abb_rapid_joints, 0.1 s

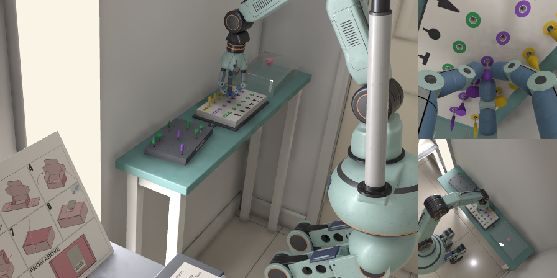R joints 6 16 105 2 48 -8, 449 -46 68, 1 0 -100, 100 2 1, 8, tips 0 -13 147, 11 6 147, -9 6 147. Torso joints 157. Base. Camera -288 1576 872, 39 -78 -49, -87 -48 9
MoveAbsJ [6.0,15.7,104.7,2.0,48.0,-8.3], vmax, fine, tool0;
g_MoveTo 8.2;
Set_thumb [0.0,-13.1,146.8];
Set_index [10.7,6.0,146.8];
Set_middle [-9.4,5.8,146.5];
Set_torso [157.3];
Set_base [0.0,0.0,0.0];

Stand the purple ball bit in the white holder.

MoveAbsJ [5.9,16.6,105.2,2.0,46.6,-8.4], vmax, fine, tool0;
g_MoveTo 0.0;
Set_thumb [0.0,-8.8,144.8];
Set_index [4.7,2.3,144.0];
Set_middle [-3.6,2.9,144.1];
